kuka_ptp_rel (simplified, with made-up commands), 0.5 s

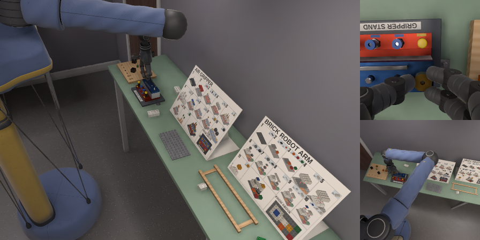R joints 81 39 -103 108 -75 -13 90, 679 -183 100, 1 -1 -100, 37 93 0, 13, tips 0 -18 176, 15 18 178, -15 17 178. Torso joints 912. Base. Camera -207 -1364 1004, 54 54 -65, 73 -69 4

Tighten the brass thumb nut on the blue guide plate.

PTP_REL {A1 -2.72, A2 0.06, A3 3.75, A4 -0.19, A5 -2.73, A6 -1.36, A7 52.23}
GRIP(0.0)
SET_torso({t1 0.9})
